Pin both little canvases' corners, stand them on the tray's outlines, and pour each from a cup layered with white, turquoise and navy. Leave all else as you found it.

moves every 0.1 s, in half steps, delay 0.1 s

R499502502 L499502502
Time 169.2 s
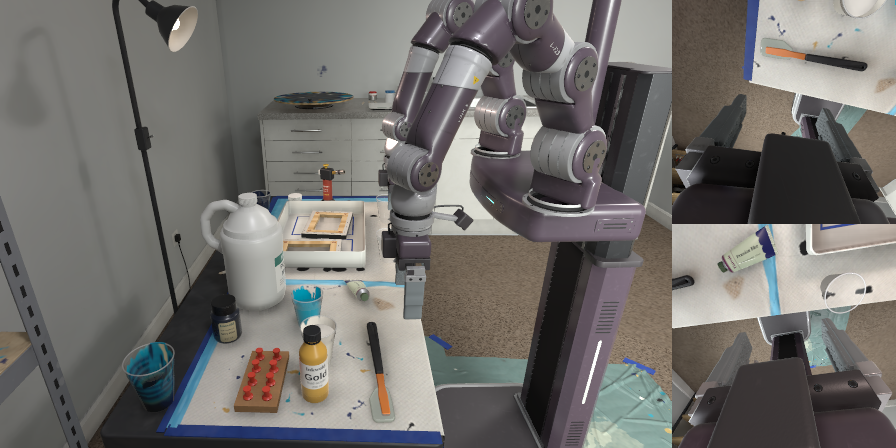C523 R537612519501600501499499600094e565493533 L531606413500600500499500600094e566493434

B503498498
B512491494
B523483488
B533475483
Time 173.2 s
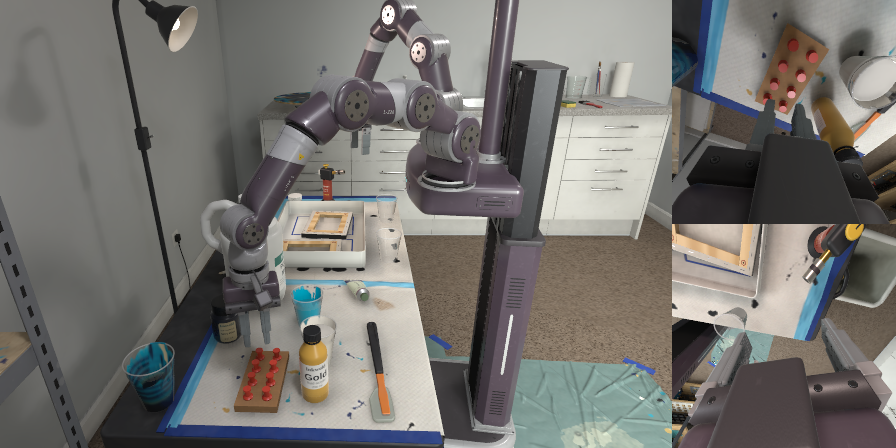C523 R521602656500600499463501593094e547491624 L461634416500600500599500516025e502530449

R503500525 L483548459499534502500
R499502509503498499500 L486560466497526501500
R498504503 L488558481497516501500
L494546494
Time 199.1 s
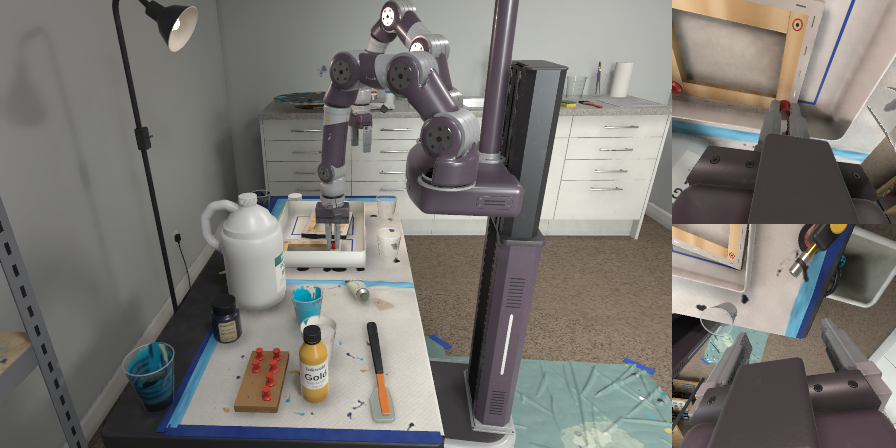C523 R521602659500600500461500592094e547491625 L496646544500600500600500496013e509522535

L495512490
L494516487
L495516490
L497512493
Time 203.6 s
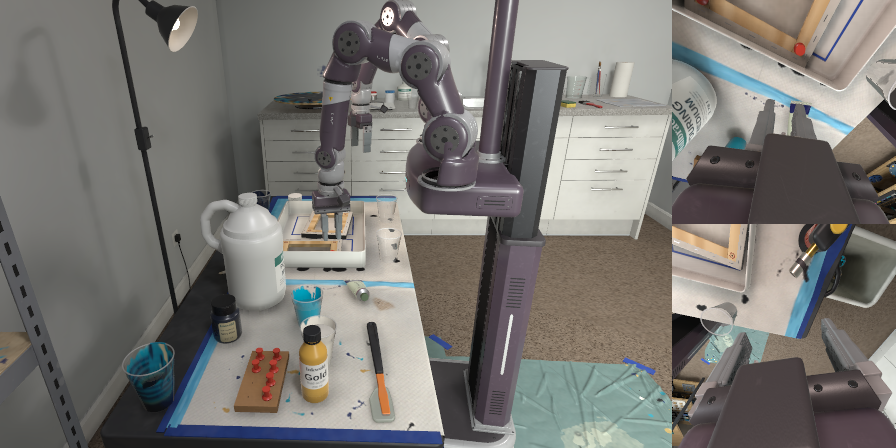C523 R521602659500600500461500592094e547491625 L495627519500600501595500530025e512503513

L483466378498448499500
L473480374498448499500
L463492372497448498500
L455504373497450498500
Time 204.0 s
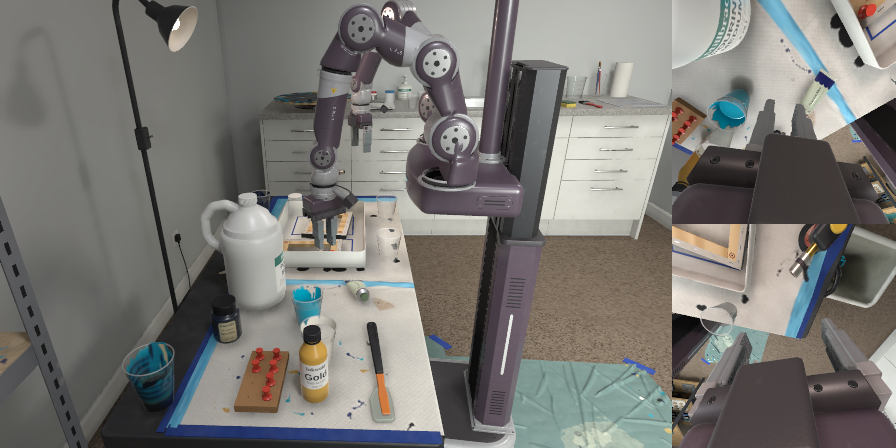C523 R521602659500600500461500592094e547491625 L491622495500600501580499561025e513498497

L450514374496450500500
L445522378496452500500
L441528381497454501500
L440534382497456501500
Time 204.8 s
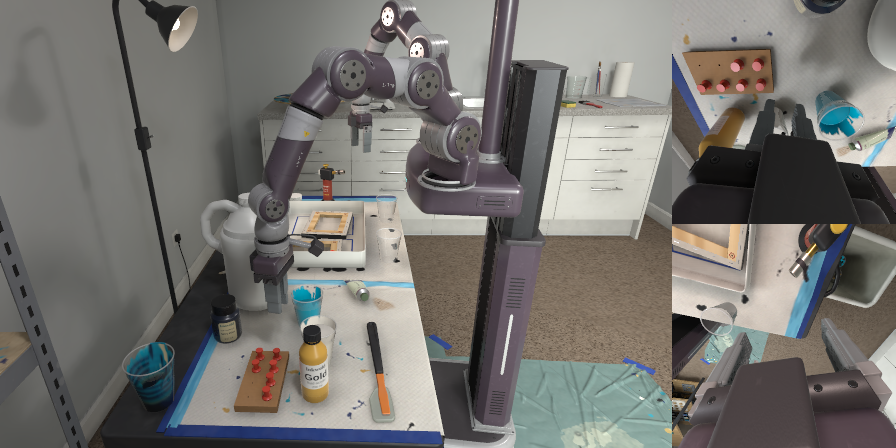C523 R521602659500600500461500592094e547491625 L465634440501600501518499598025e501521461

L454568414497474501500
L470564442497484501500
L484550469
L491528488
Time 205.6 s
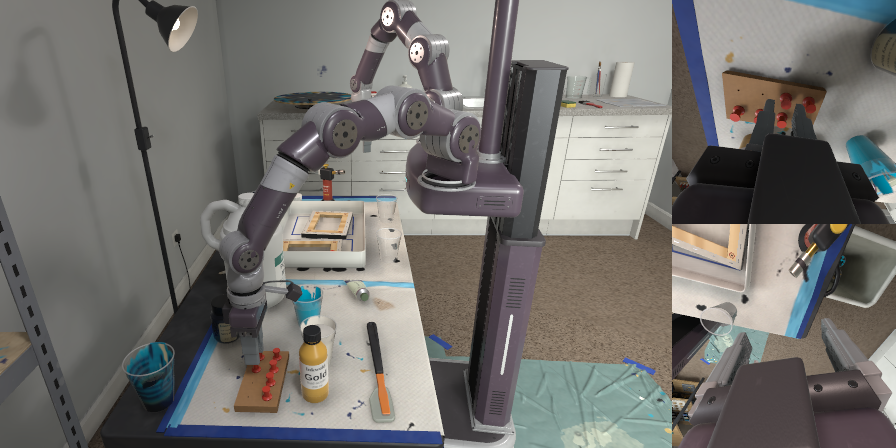C523 R521602659500600500461500592094e547491625 L458647426501600500505500600025e498540453

L501508505499500502500
L502514508
L501522505
L500528504
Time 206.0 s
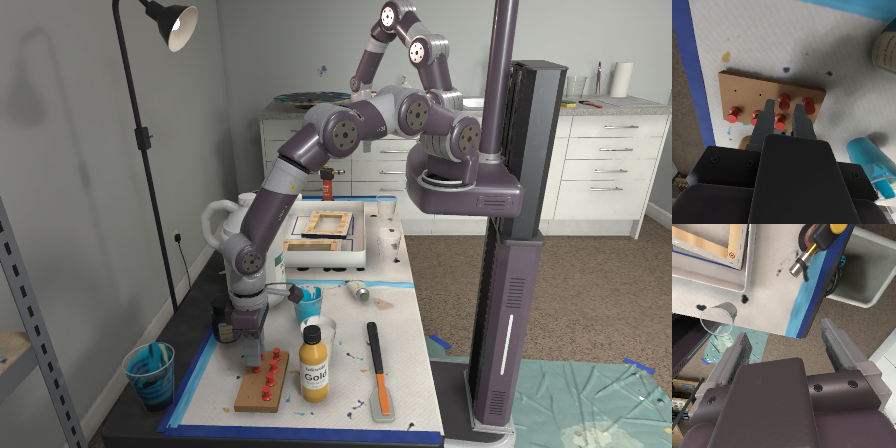C523 R521602659500600500461500592094e547491625 L459650427500600500505500600025e498541453

L499528502
L499522502
L501514503
hold
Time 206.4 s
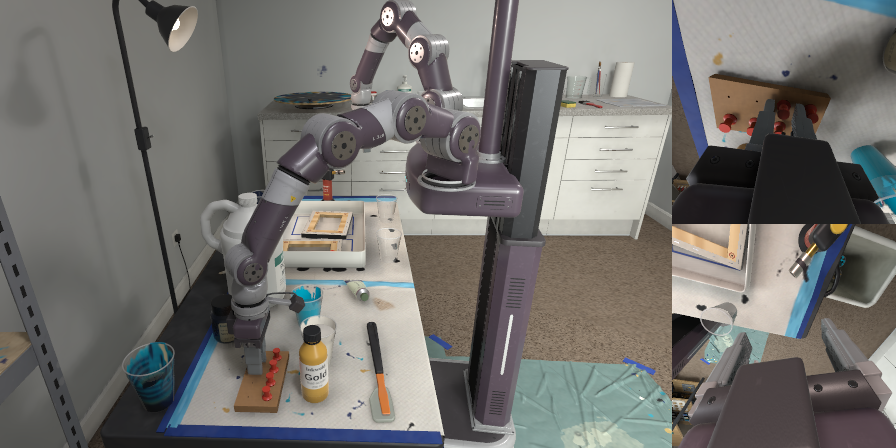C523 R521602659500600500461500592094e547491625 L459655427500600500505500600025e497545453

hold
L497502501500498500475
hold
hold
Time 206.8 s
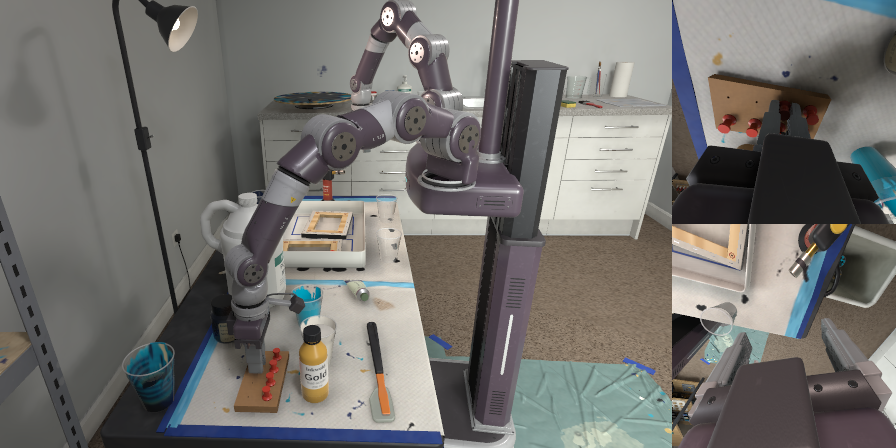C523 R521602659500600500461500592094e547491625 L459655427500600500504500600014e497545453

hold
L499496502
L501482503
L502462508
L508438519
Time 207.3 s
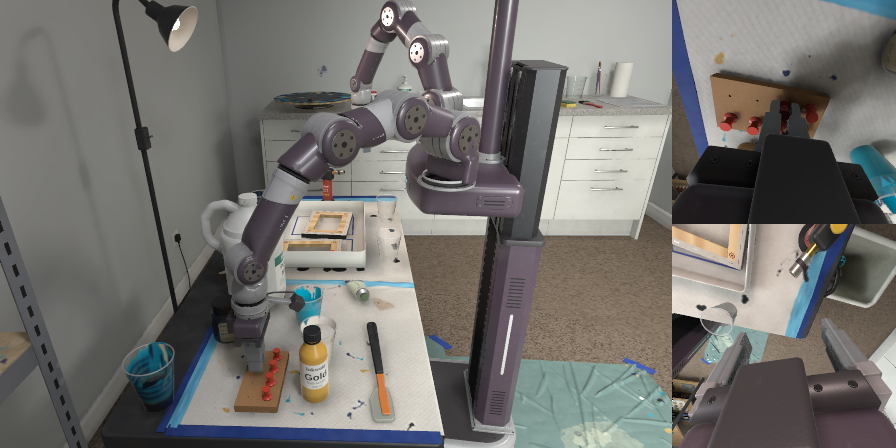C523 R521602659500600500461500592094e547491625 L459652427500600500504500600013e498540453

L517428534
L531432554
L538442572
L541456583
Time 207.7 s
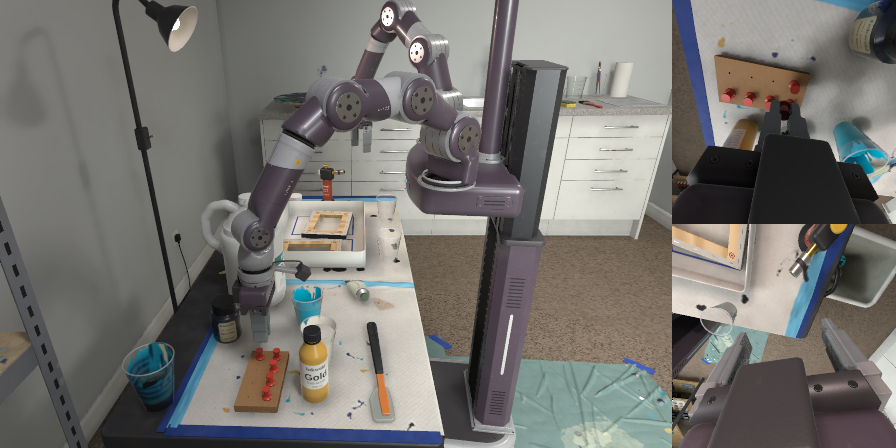C523 R521602659500600500461500592094e547491625 L463638434499600499504501600013e501526457

L544466590
L546470591
L545472592
L542474593
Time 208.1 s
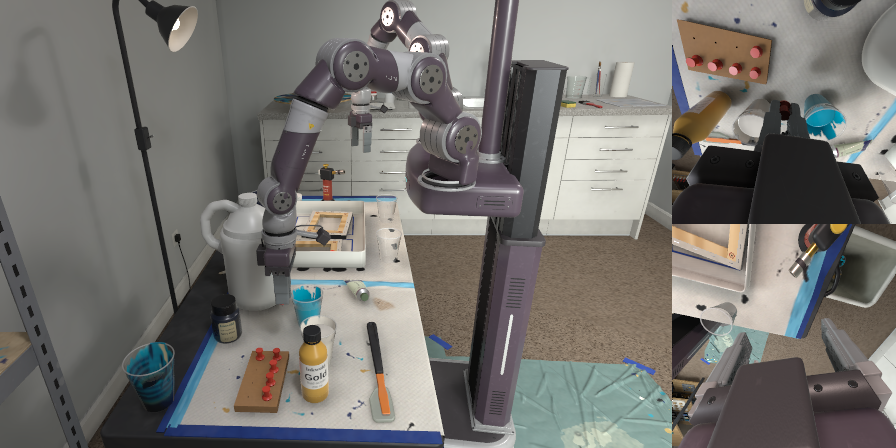C523 R521602659500600500461500592094e547491625 L473629452499600499504501600013e505512468

L541476595501498498500
L539480598501492498500
L536486599503488499500
L532492601503486499500
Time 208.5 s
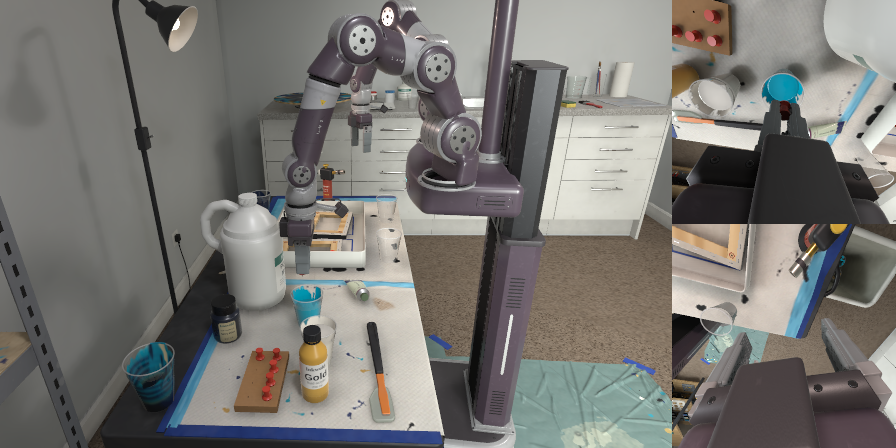C523 R521602659500600500461500592094e547491625 L483622475499600499500501600013e511501484

L529498604501484498500
L523502605503480499500
L519508607503476499500
L517512608503472499500
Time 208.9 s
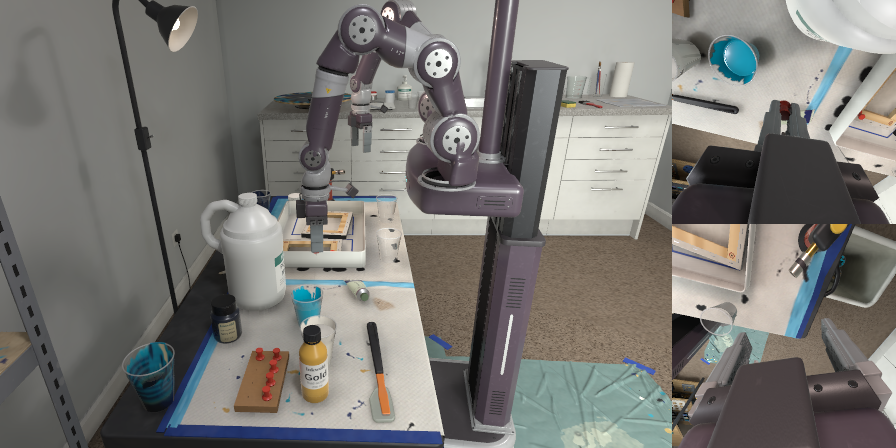C523 R521602659500600500461500592094e547491625 L489621497499600499486501599013e513499499

L513516606503470499500
L510522607503468499500
L508524607503466499500
L506526606503464499500
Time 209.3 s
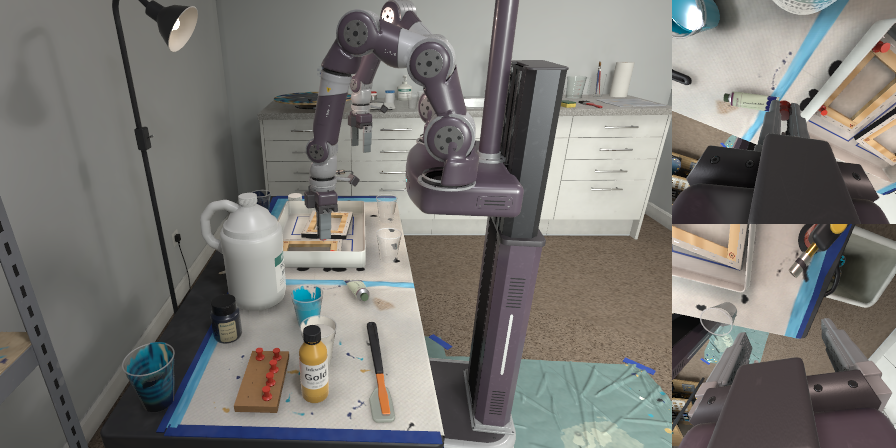C523 R521602659500600500461500592094e547491625 L491624517499600498467501594013e513501511

L504528605503464499500
L505528604503464499500
L505530604503464499500
L504534603503464499500
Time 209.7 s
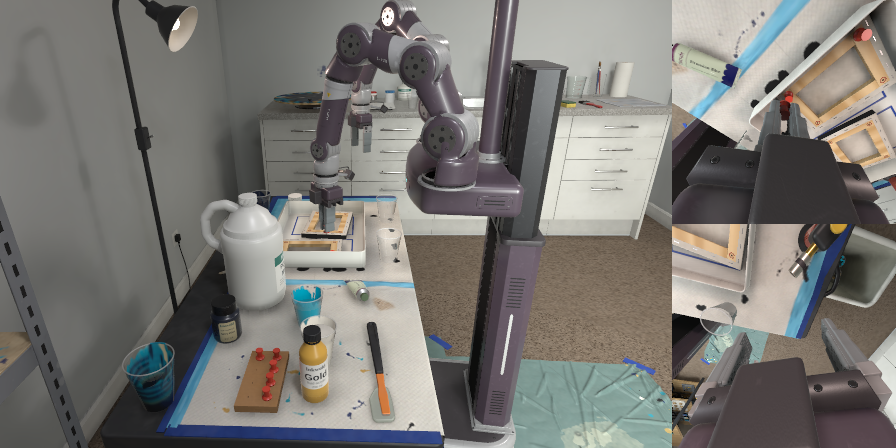C523 R521602659500600500461500592094e547491625 L493629539500600498443501582013e514507526

L505544596503468499500
L505558585503476499500
L504564568503484499500
L505556543502492501500
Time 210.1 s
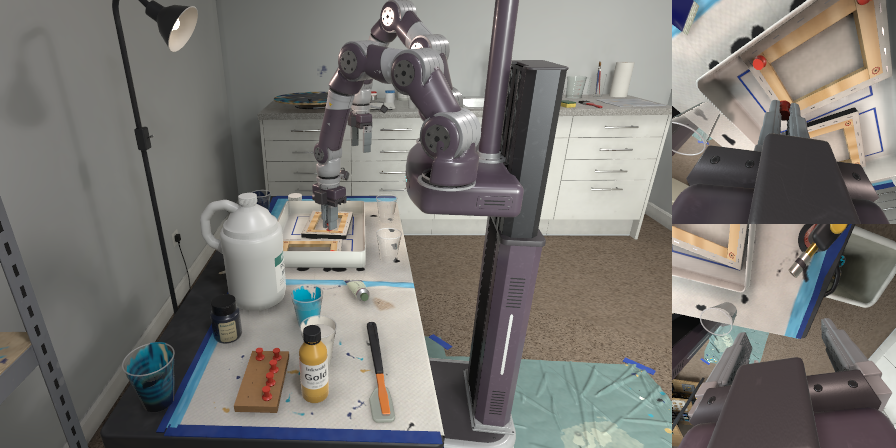C523 R521602659500600500461500592094e547491625 L494639559501600499425501567013e515518539

L503540523
hold
hold
L499504502
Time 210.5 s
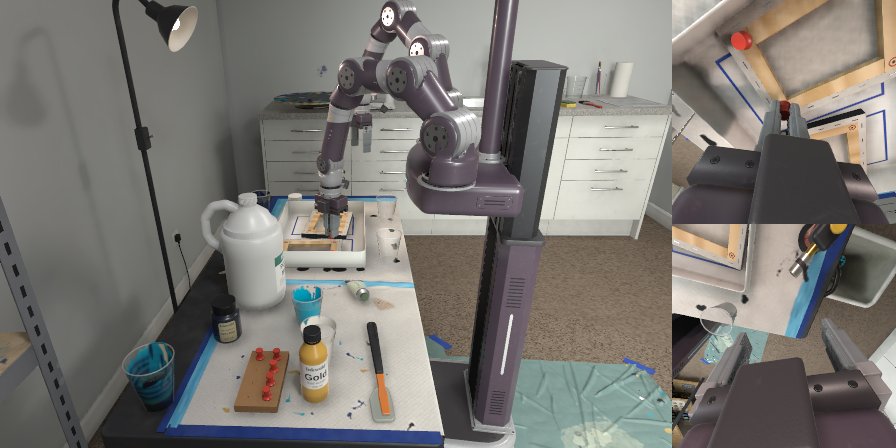C523 R521602659500600500461500592094e547491625 L495647564500600499423500564013e514526544

hold
L500504507
L508508519
L512512523
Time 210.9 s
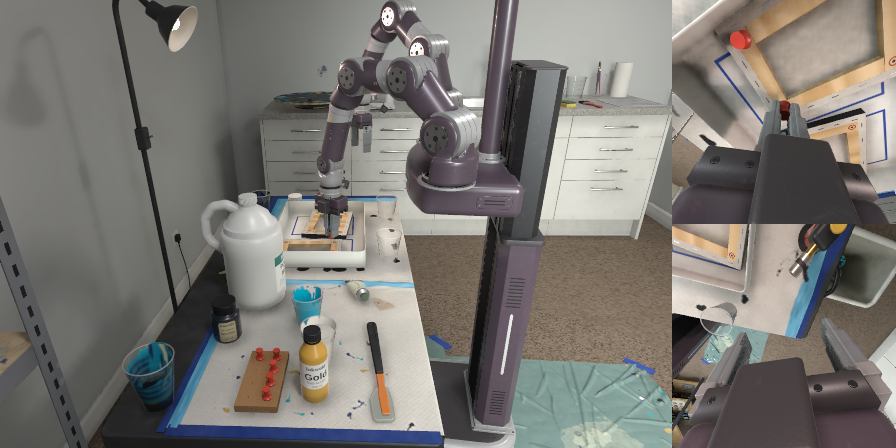C523 R521602659500600500461500592094e547491625 L495647565500600499423500564013e514526544

L509512520
L503510514
L499508506
L499510502
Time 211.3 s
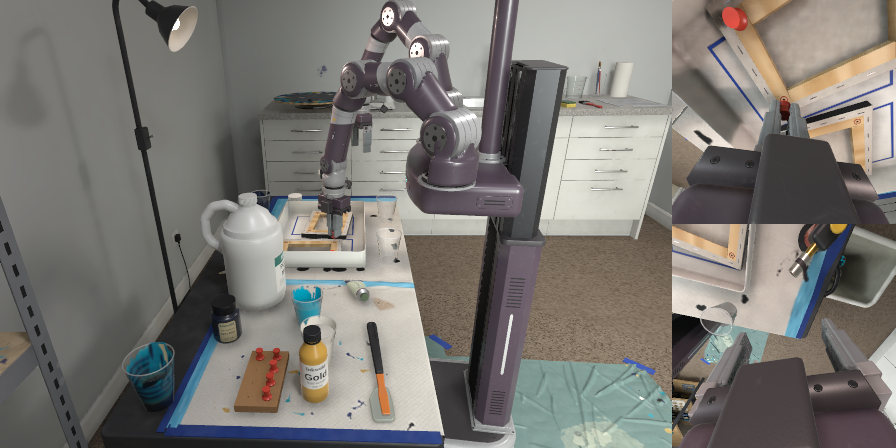C523 R521602659500600500461500592094e547491625 L497649568500600499423500564013e516528547

L499516502
L499520502
L499524502
L499532502
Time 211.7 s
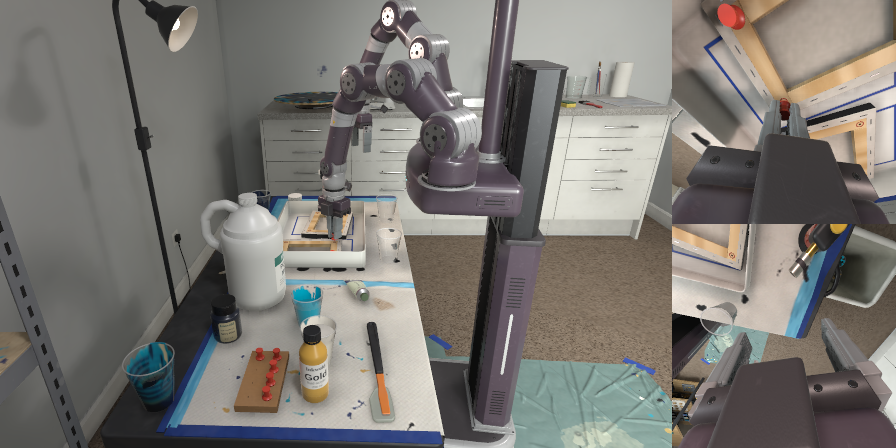C523 R521602659500600500461500592094e547491625 L497650568500600499423501564013e515530548

L499538502
L501542498501498498500
hold
R495506504 L496504502500500500500
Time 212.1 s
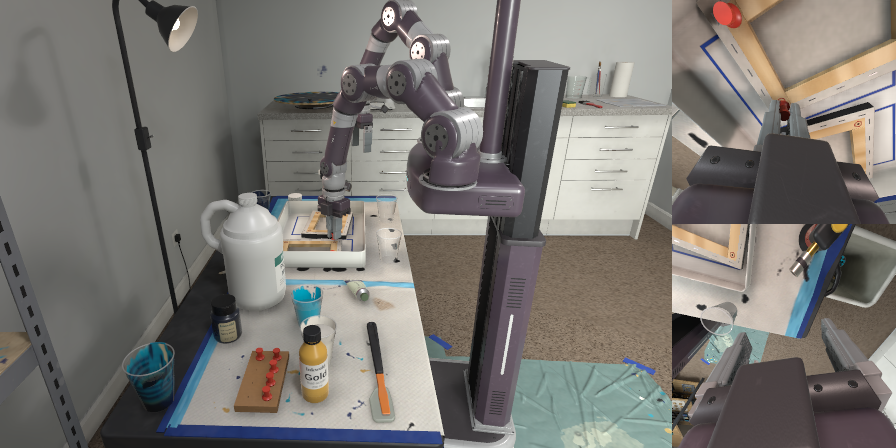C523 R522602659500600500461500592094e547491625 L496651569499600500423500563014e515531548

hold
hold
hold
hold
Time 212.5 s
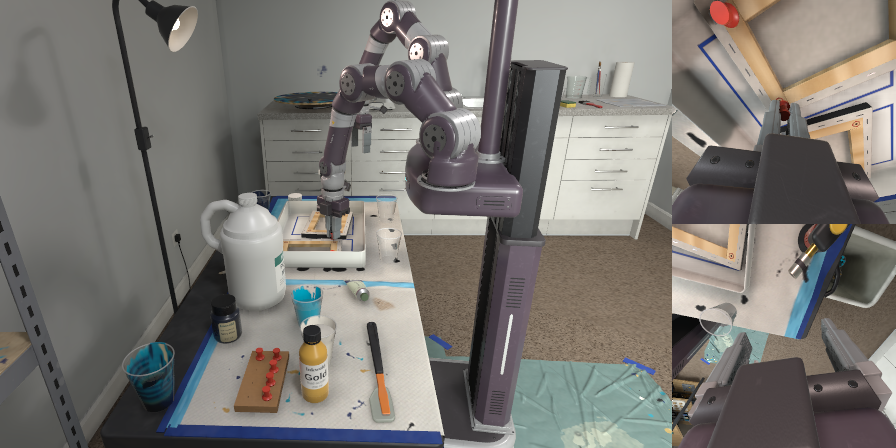C523 R521603659500600500461500592094e547491625 L496651569499600500423499563014e515530548

L500498500
L499490497
L497488493499500497500
L497494489
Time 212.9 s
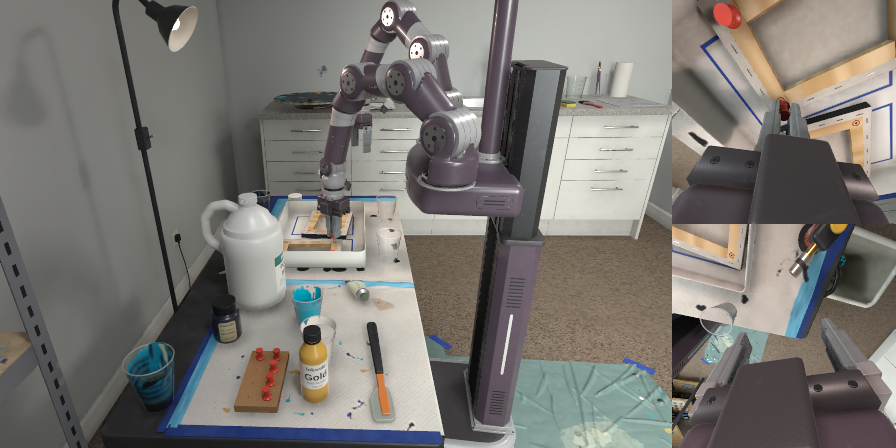C523 R521603659500600500461500592094e547491625 L496649569499600500423500564014e515528547

L498500492
hold
hold
hold
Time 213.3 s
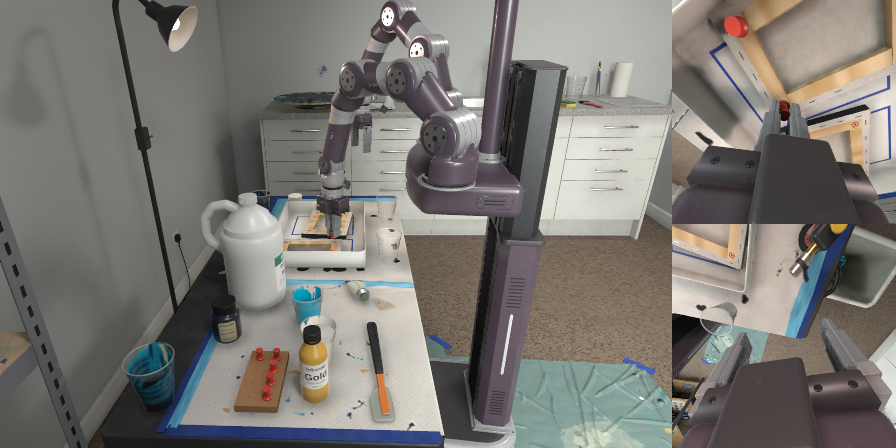C523 R521603659500600500461500592094e547491625 L496648567500600499423501564014e515528546

L500504504
L500504507
L501506510
L503508511
L502508508
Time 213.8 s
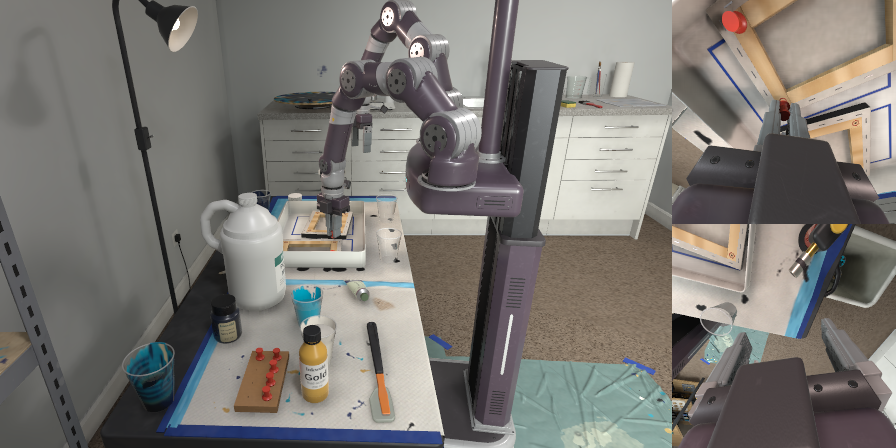C523 R521603659500600500461500592094e547491625 L496648568500600499423501564014e515528547

L500508504
hold
hold
hold
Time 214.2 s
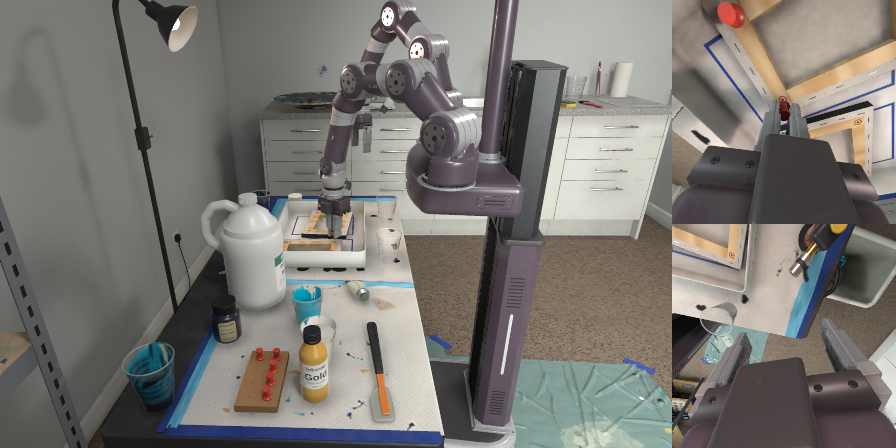C523 R521603659500600500461500592094e547491625 L497649569500600499423501564014e516529547

L499506502
hold
L497506501
L497508501
L499508502
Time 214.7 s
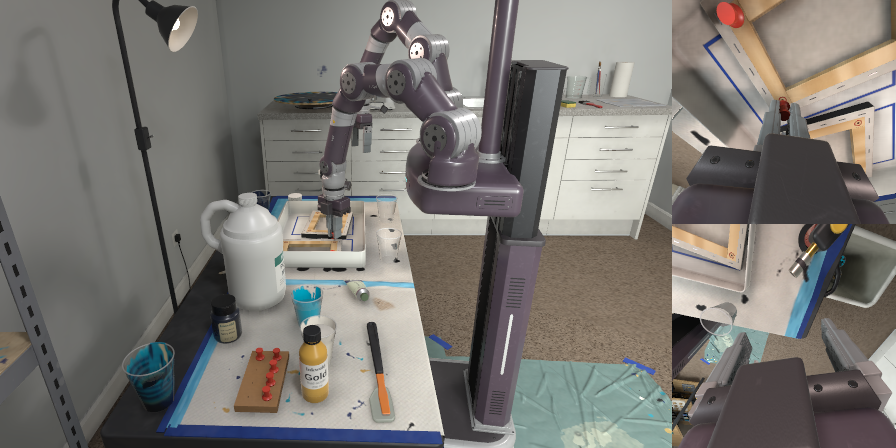C523 R521603659500600500461500592094e547491625 L497650569500600499423501564014e515530547

L498508503
L498510503
L499510502
hold
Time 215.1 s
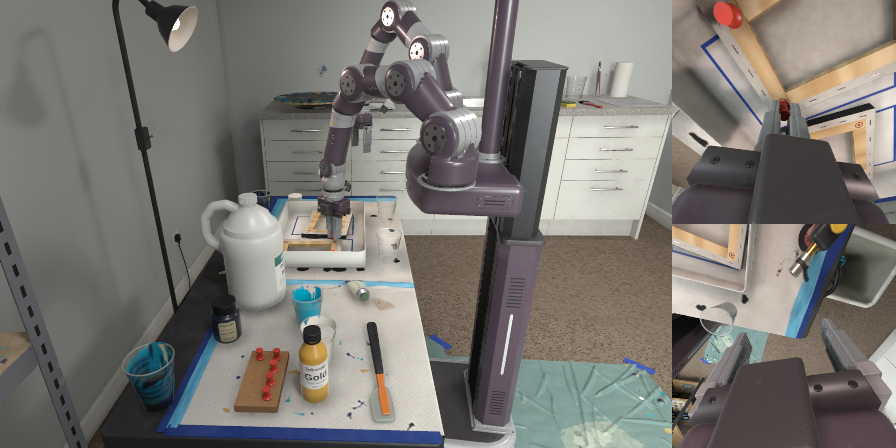C523 R521603659500600500461500592094e547491625 L497651569500600499423501564014e515531548

hold
L499518502
L499528502
L500528500
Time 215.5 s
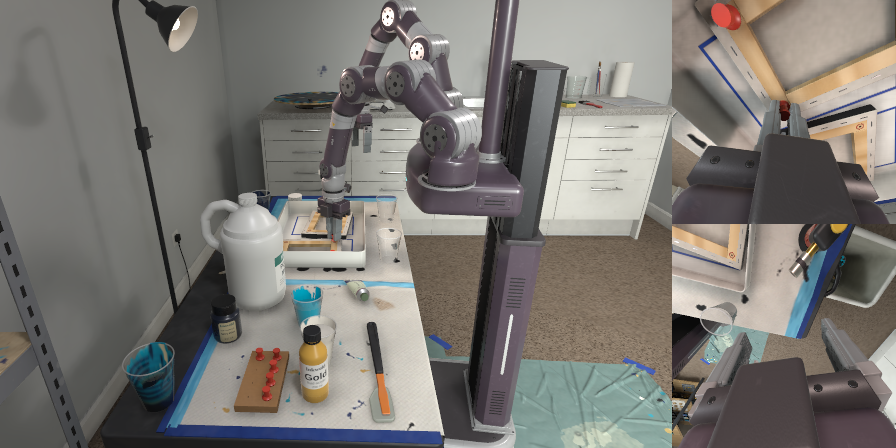C523 R521603659500600500461500592094e547491625 L497652569500600499423501564014e515532548

L500530500
L499526502501500498500
L499524502
L499514502
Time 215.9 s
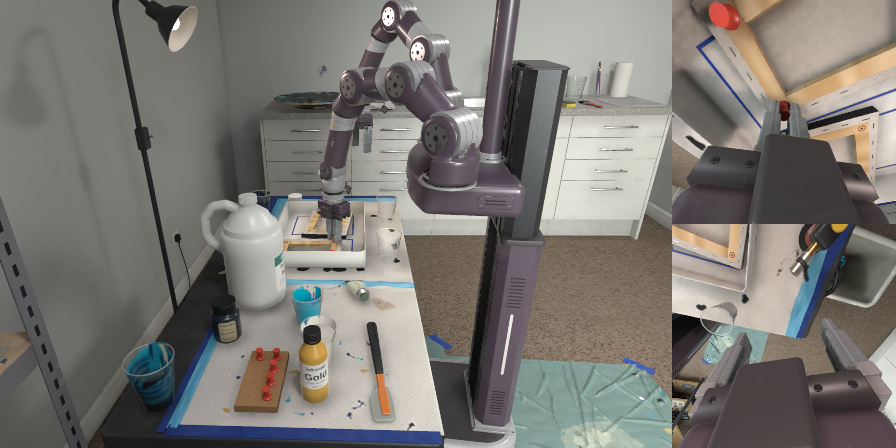C523 R521603659500600500461500592094e547491625 L497653569500600500423500564014e515533548

L500506500
L500504500
hold
R499502502
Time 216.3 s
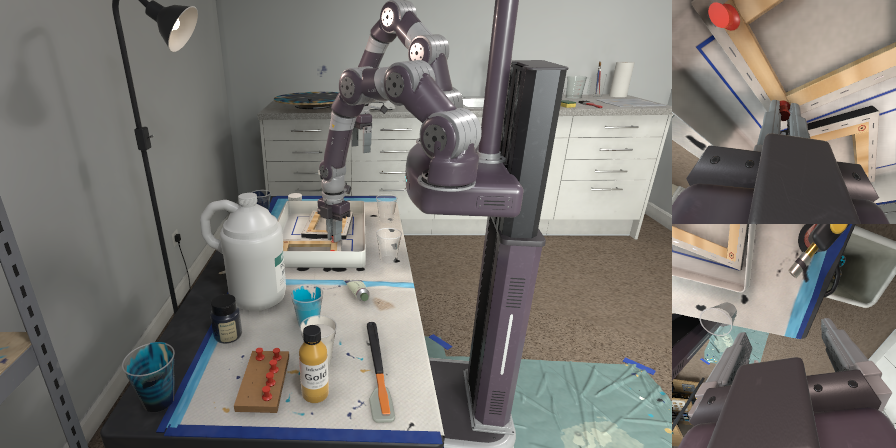C523 R521603659500600500461500592094e547491625 L497653569500600500423500564013e515532548

hold
L499504502498500499512
hold
hold
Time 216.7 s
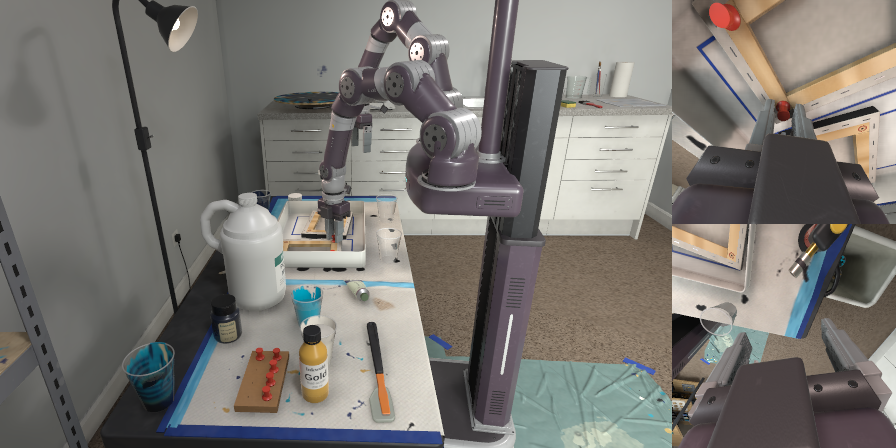C523 R521603659500600500461500592094e547491625 L497653569501600500423501564025e515532548

hold
L499500502
L499486502
L498470499
L499450483500498500500
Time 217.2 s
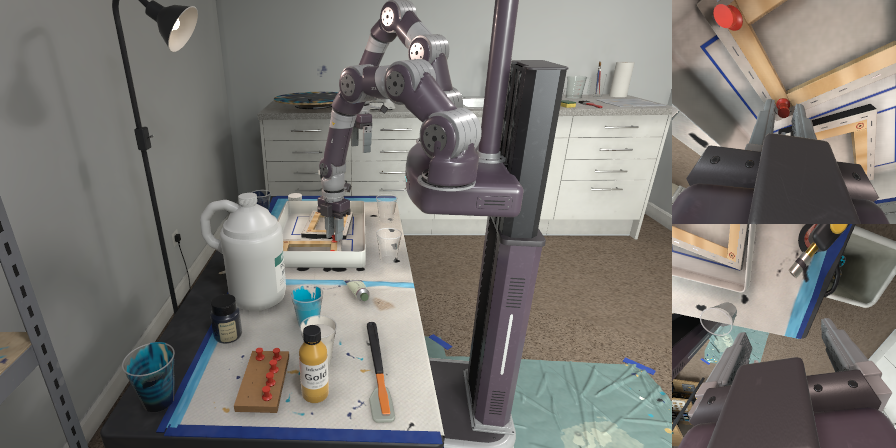C523 R521603659500600500461500592094e547491625 L497650569501600500423501564025e515531548

L498436464500492500500
L497440431500476500500
L494450401498462499500
L494458386498454499500
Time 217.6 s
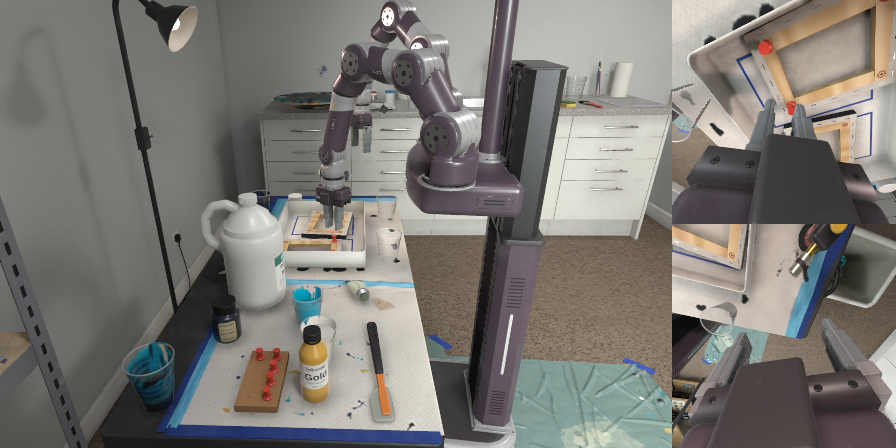C523 R521603659500600500461500592094e547491625 L497637557500600500415500553025e516518540

L496462383498450499500
L496464383498448499500
L494464382498448499500
L492468381497448498500
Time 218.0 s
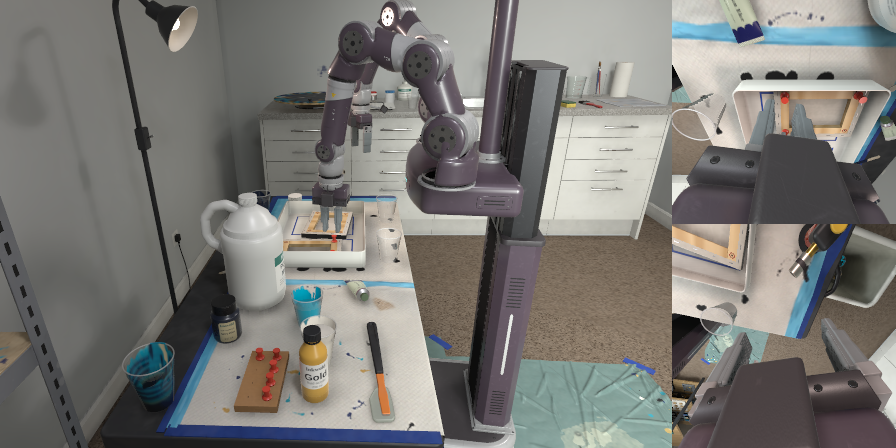C523 R521603659500600500461500592094e547491625 L496628531500600501402500518025e515506523

L491474380497448498500
L484480379498448499500
L483484378497448501500
L479492375496448500500
